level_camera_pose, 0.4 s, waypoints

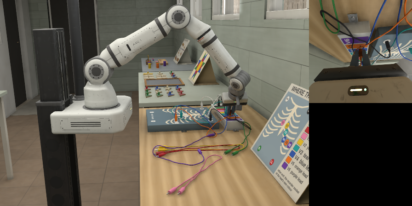R 350 432 1592, -3 77 63, -100 1 -5, 11. Base. Camera 1312, -1 23 97, 100 3 0
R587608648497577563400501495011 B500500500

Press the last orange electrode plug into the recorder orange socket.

R587607649497578562400501495000
